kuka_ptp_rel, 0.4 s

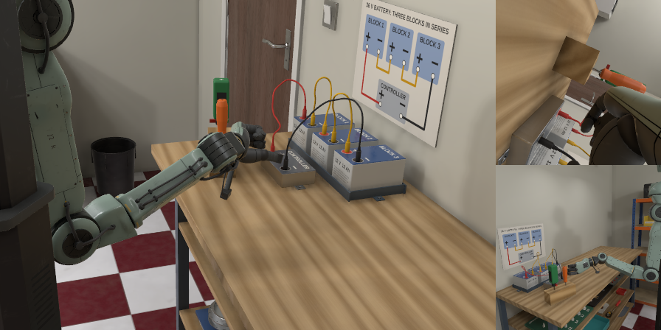R joints 35 -1 112 45 -45 -124, 619 -262 954, 72 -65 -26, 67 74 0, 29, tips 22 23 130, 22 89 130, 8 52 88, -13 49 79. Torso joints 636. Base. Camera -733 -627 1530, 87 27 -40, 32 -95 4

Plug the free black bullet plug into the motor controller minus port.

PTP_REL {A1 1.62, A2 -0.81, A3 11.73, A4 -4.57, A5 -9.06, A6 8.24}
GRIP(29.5)
